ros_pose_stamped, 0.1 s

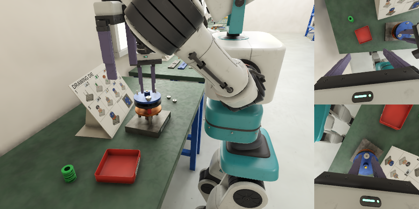R 392 -9 1056, 0 0 -100, 93 38 0, 38. L 366 238 1236, 0 0 -100, 0 -100 0, 128. Base. Camera 112 724 1394, 28 -84 -47, -96 -29 -5
right_pose: {position: {x: 0.3925, y: -0.0091, z: 1.0557}, orientation: {x: -0.558, y: -0.830, z: 0.001, w: 0.001}}
right_gripper: {position: 0.0377}
left_pose: {position: {x: 0.3663, y: 0.2381, z: 1.2358}, orientation: {x: 1.000, y: 0.002, z: -0.001, w: 0.000}}
left_gripper: {position: 0.1280}
base: {forward: 0.0000, left: 0.0000, turn_left: 0.000}

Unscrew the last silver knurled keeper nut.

right_pose: {position: {x: 0.3925, y: -0.0091, z: 1.0497}, orientation: {x: -0.557, y: -0.830, z: 0.000, w: 0.001}}
left_pose: {position: {x: 0.3663, y: 0.2382, z: 1.2357}, orientation: {x: 1.000, y: 0.002, z: -0.001, w: 0.000}}
